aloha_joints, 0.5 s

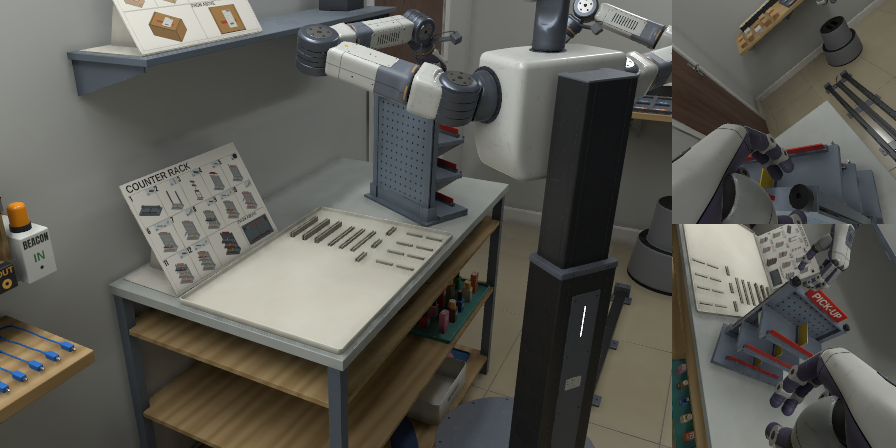R joints 113 83 -90 116 122 -75 -48, 426 -302 411, 20 -2 -98, 17 99 1, 13, tips 15 32 124, 23 61 125, 6 61 125, -10 40 66, -22 39 59. L joints 111 46 -91 124 93 -60 30, 439 51 393, 0 -1 -100, -61 79 0, 38, tips 15 -21 124, 23 -74 125, 7 -74 125, -10 -40 66, -21 -39 59. Torso joints 770. Base. Camera -1132 999 791, 85 -34 -40, -38 -92 -2
[1.935, 0.795, -1.586, 2.157, 1.615, -1.053, 0.528, 0.39, 0.015, -0.021, 0.124, 0.023, -0.074, 0.125, 0.007, -0.074, 0.125, -0.010, -0.040, 0.066, -0.021, -0.039, 0.059, 1.964, 1.447, -1.563, 2.020, 2.137, -1.310, -0.845, 0.14, 0.015, 0.032, 0.124, 0.023, 0.061, 0.125, 0.006, 0.061, 0.125, -0.010, 0.040, 0.066, -0.022, 0.039, 0.059, 0.770, 0.000, 0.000, 0.000]

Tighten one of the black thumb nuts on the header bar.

[1.892, 0.797, -1.616, 2.185, 1.535, -1.026, 0.557, 0.29, 0.016, -0.026, 0.124, 0.023, -0.072, 0.126, 0.006, -0.071, 0.125, -0.010, -0.040, 0.066, -0.022, -0.039, 0.060, 1.964, 1.447, -1.564, 2.019, 2.137, -1.310, -0.846, 0.14, 0.015, 0.033, 0.124, 0.023, 0.061, 0.125, 0.007, 0.061, 0.125, -0.010, 0.040, 0.065, -0.021, 0.038, 0.059, 0.770, 0.000, 0.000, 0.000]
